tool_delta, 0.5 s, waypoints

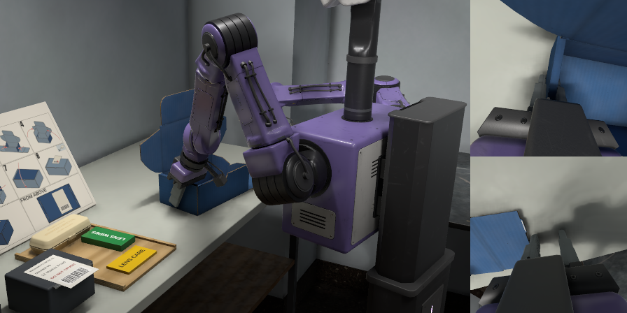R 118 618 1744, 0 100 -1, 63 1 78, 36. L -144 608 1419, -33 90 28, 62 -2 78, 13. Base. Camera 1475, 0 33 95, 100 -1 0

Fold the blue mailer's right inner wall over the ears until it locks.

R500479486499500499500 L500498502498501499491 B500500500
